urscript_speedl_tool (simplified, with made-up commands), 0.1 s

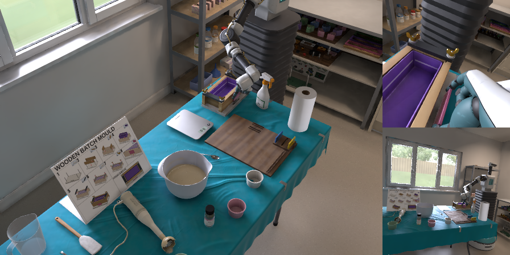R 270 1357 1796, -31 93 20, 58 1 81, 43, tips 15 7 124, 15 87 125, 6 45 63, -10 42 56, -22 42 51. Base. Camera 1434, 0 67 74, 100 0 0

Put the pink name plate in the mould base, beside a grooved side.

speedl(in_tool([0.000, 0.000, 0.000, -0.03, -0.03, -0.01]), a=5)
rq_move(181)
set_thumb([0.000, 0.000, 0.000])
set_index([0.000, 0.000, 0.000])
set_middle([0.000, 0.000, 0.000])
set_ring([0.000, 0.000, 0.000])
set_little([0.000, 0.000, 0.000])
set_base([0.000, 0.000, 0.00])
